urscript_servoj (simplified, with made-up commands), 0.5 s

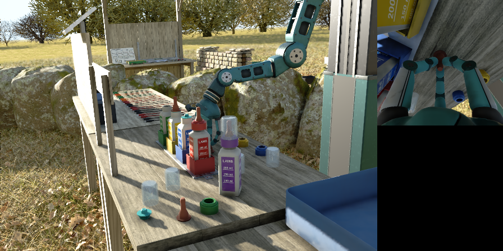R joints 12 11 72 11 -45 162, 495 -72 843, -1 -1 -100, -100 -2 1, 12, tips 0 -14 152, 12 7 151, -12 7 152. Torso joints 835. Base. Camera 1011 1094 1250, -34 -90 -26, -93 36 -5
servoj([0.2043, 0.1842, 1.2642, 0.1975, -0.7770, 2.8198])
rq_move(235)
set_thumb([0.000, -0.014, 0.152])
set_index([0.012, 0.007, 0.151])
set_middle([-0.012, 0.007, 0.152])
set_torso([0.835])
set_base([0.000, 0.000, 0.0000])

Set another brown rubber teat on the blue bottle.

servoj([0.2039, 0.1657, 1.4790, 0.1882, -0.9734, 2.8473])
rq_move(255)
set_thumb([0.000, -0.008, 0.150])
set_index([0.006, 0.003, 0.149])
set_middle([-0.006, 0.003, 0.149])
set_base([0.000, 0.000, 0.0002])
